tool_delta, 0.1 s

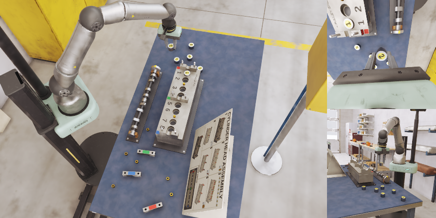R -46 1143 1054, 0 100 0, -96 0 27, 32. Base. Camera 1347, -6 86 51, 100 7 0

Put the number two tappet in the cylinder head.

R539468490500500500469 B500500500
